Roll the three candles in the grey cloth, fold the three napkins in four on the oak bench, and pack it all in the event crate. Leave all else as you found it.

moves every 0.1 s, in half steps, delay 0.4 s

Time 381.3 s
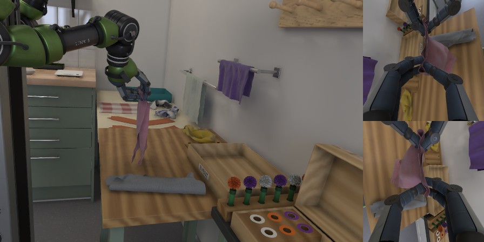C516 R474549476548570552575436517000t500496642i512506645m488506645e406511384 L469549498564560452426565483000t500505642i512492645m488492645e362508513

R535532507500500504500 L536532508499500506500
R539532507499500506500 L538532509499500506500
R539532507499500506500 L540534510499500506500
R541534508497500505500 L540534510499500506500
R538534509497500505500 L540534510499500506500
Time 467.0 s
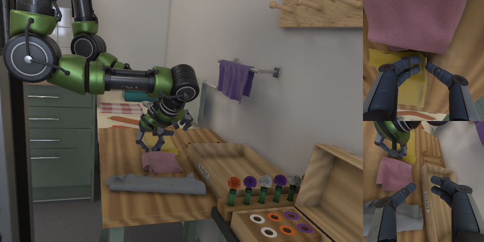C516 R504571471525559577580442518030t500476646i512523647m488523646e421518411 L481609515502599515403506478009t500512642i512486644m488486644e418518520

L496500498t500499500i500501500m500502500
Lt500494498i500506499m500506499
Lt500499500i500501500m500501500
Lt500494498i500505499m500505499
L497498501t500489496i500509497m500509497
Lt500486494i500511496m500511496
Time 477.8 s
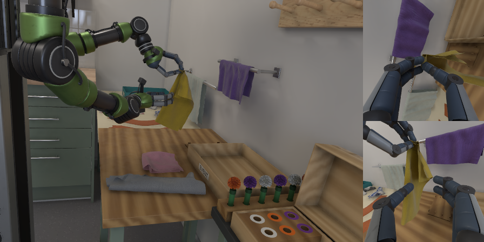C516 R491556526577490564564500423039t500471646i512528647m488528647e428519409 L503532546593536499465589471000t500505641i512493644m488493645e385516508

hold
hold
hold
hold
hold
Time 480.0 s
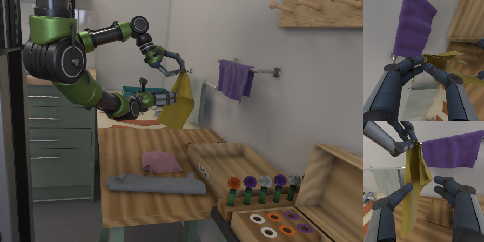C516 R495556530581486557557497418043t500469646i512529647m488529647e431519415 L504532545593536504467589469000t500505641i512493644m488493645e383515509

R528496515491500495500
R528496515491500495500
R525496513493500496500
R523496512495502497500
R516496509
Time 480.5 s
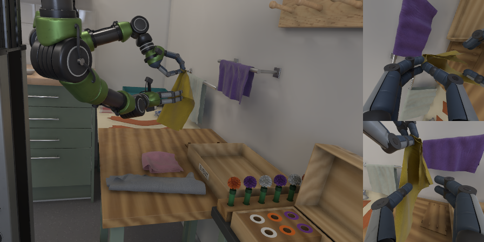C516 R501555533582486556555489417045t500468646i512530647m488530647e433519419 L504532545593536504467589469000t500505641i512493644m488493645e383515509

R510498507498500499500
hold
R502498501
hold
hold
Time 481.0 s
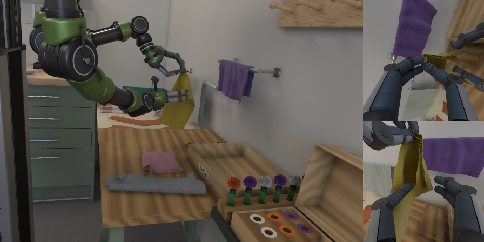C516 R506555536582487556554484418045t500468646i512530647m488530647e435518423 L504532545593536504467589469000t500505641i512493644m488493645e383515509

hold
hold
hold
R496496498
hold
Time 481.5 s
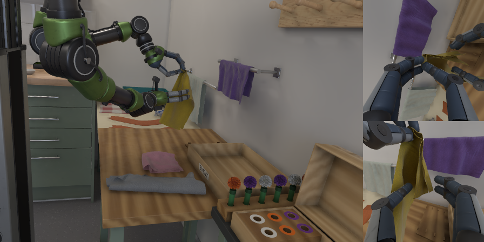C516 R507555537581487557555483418045t500468646i512530647m488530647e435518423 L504532545593536504467589469000t500505641i512493644m488493645e383515509

R497498496
hold
hold
hold
hold
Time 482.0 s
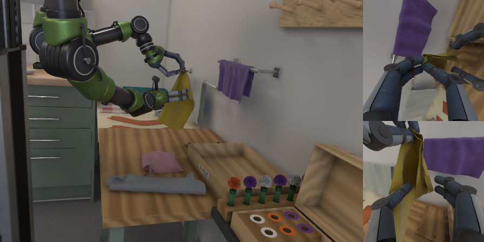C516 R506554537581487557555483418045t500468646i512530647m488530647e435518423 L504532545593536504467589469000t500505641i512493644m488493645e383515509

R498498499
Rt500502500i500499500m500499500
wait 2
Rt500506498i500495499m500495499
Rt500504500i500496500m500496500
R497498501t500505499i500496499m500496499
Rt500500501i500499500m500500501
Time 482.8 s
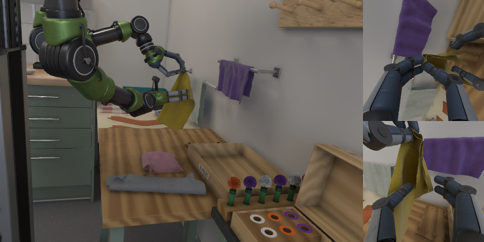C516 R506554537581487557555483418043t500470646i512529647m488529647e435518423 L504532545593536504467589469000t500505641i512493644m488493645e383515509

Rm500499500
hold
Rt500501500m500499500
Rt500505498i500497499m500497499
Rt500510497i500494499m500493499
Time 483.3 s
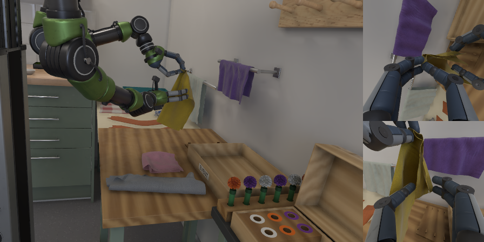C516 R506554537581487557555483418034t500474645i512525646m488526647e435518423 L504532545593536504467589469000t500505641i512493644m488493645e383515509

Rt500512496i500491498m500491498
Rt500509498
Rt500495502i500501501m500502501
Rt500494503m500503502
Ri500502502
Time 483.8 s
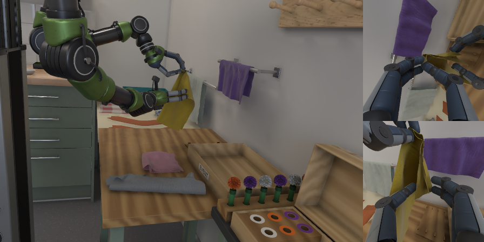C516 R506554537581487557555483418025t500480644i512522646m488521646e435518423 L504532545593536504467589469000t500505641i512493644m488493645e383515509

R496498500t500498501i500501501
Rt500506498i500495499m500495498
Rt500513496i500490497m500489497
Rt500500501i500499500m500499500
Rt500502500i500497500m500497500
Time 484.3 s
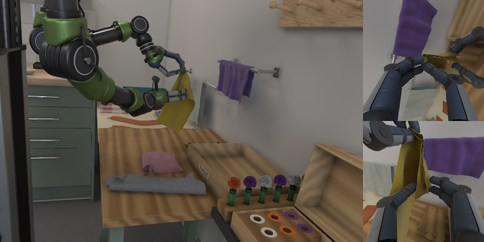C516 R506554537581487557555483418024t500479645i512521646m488521647e435518423 L504532545593536504467589469000t500505641i512493644m488493645e383515509

Rt500495502i500503501m500503501
Rt500502500i500499500m500499500
Rt500508497i500494498m500494498
Rt500515494i500489496m500489496
R498498499t500513494i500489496m500489496
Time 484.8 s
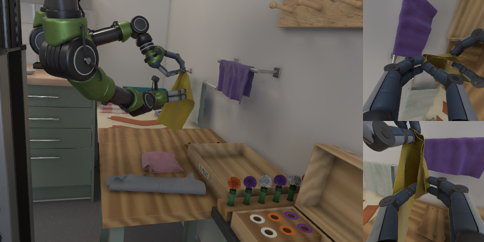C516 R506554537581487557555483418014t500485644i512516646m488515646e435518423 L504532545593536504467589469000t500505641i512493644m488493645e383515509

Ri500492498m500492498
R497498501t500506498
Ri500494498m500494498
Rt500507498i500494498m500494498
Rm500493498
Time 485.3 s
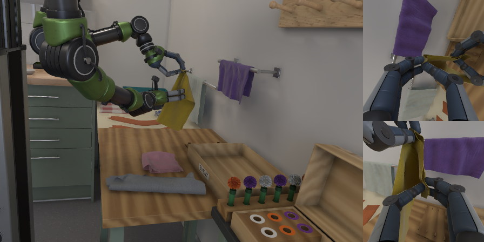C516 R506554537581487557555483418000t500495640i512508643m488508643e435518423 L504532545593536504467589469000t500505641i512493644m488493645e383515509

Rt500507497i500493498
Rt500508496m500492497
Ri500492497
Rm500492497
hold
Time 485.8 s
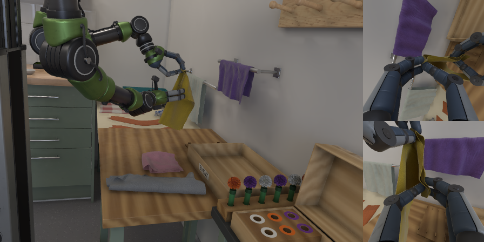C516 R506554538581487557555483418000t500495641i512508644m488508644e435518423 L504532545593536504467589469000t500505641i512493644m488493645e383515509

hold
hold
Rt500509496
hold
hold
Ri500492497m500491496
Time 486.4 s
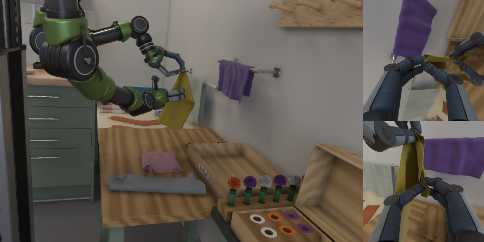C516 R506554537581487557555483418000t500495642i512507644m488507645e435518423 L504532545593536504467589469000t500505641i512493644m488493645e383515509

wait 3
R498498499498500499500
R496498503496498500500 L495498504500502500500
R495496504493496501500 L494498511500504500500
R493494510488492501500 L490500522500506500500
R492492514484490500500 L488502530502510501500
